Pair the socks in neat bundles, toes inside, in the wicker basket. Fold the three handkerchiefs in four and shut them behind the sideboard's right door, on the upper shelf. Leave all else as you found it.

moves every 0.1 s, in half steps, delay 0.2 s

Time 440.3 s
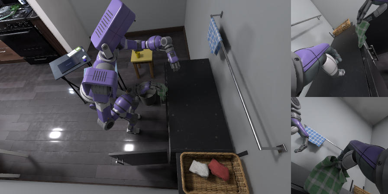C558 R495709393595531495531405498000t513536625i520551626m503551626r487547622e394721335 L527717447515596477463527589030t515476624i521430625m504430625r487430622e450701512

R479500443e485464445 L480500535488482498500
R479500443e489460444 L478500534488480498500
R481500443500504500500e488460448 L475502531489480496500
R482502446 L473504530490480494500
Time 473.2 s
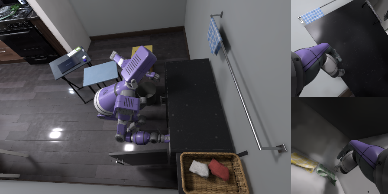C558 R530798323579560491560420493024t515527624i521566625m504566625r488567621e403790334 L490798481560577476429564529030t515476624i521430625m504430625r487430622e388734522

R443474525500498489500
R438472527498496489500
R440476528498496489500
R439484530498496489500
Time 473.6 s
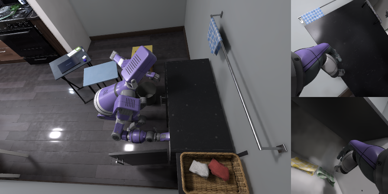C558 R520793327583555492554416494024t515527624i521566625m504566625r488567621e391786339 L490798481560577476429564529030t515476624i521430625m504430625r487430622e388734522

R441488531498496489500
R440494533500496489500
R442498533500496489500
R446502539499496491500
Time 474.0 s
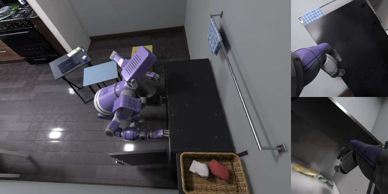C558 R505789334588546494546411497024t515527624i521566625m504566625r488567621e379779348 L490798481560577476429564529030t515476624i521430625m504430625r487430622e388734522

R450502545500496494500e462470548
R458502542500496496500
R471500530500498496500
R485502518
